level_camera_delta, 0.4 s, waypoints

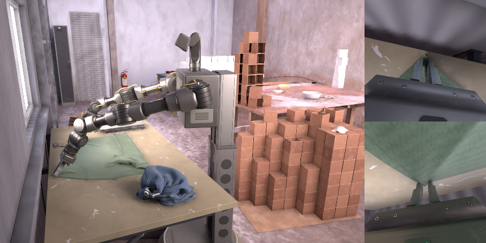R -731 649 1832, -54 83 -12, 22 1 -98, 15. L -648 649 1336, -55 80 -23, -39 0 92, 14. Base. Camera 1467, 0 27 96, 100 0 0

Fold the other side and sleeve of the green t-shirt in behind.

R501505498499500500493 L500505500501500499493 B500500500
